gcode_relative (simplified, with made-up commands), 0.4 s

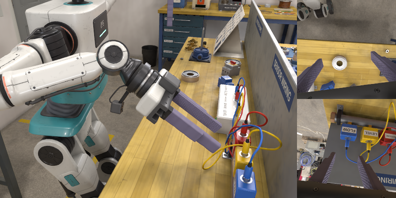R 487 -494 228, 81 -16 -56, 20 98 0, 59. L 396 367 284, 0 0 -100, 0 100 0, 128. Base. Camera 382 -936 548, -6 88 -48, 100 7 0

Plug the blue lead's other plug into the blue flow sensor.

T1 G91 G1 X-29.2 Y5.9 Z46.6 A0.0 B0.0 C0.0 S60.2
